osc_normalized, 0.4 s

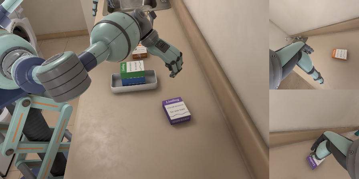R 413 -579 164, 26 -1 -97, 2 -100 1, 5, tips 15 34 125, 21 57 126, 4 50 126, -12 54 122. L 523 -101 246, 0 0 -100, -100 0 0, 96, tips 15 12 123, 21 -106 124, 4 -106 125, -13 -107 122. Camera -122 -941 650, 51 55 -66, 67 -74 -10

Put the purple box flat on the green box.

[-0.044, -0.043, -0.058, -0.010, 0.047, 0.178, 0.53, 0.001, -0.064, -0.004, 0.000, 0.084, -0.005, 0.000, 0.095, -0.006, 0.000, 0.089, 0.000, 0.000, 0.000, 0.000, 0.000, 0.000, 0.000, -1.00, 0.000, 0.000, 0.000, 0.000, 0.000, 0.000, 0.000, 0.000, 0.000, 0.000, 0.000, 0.000]
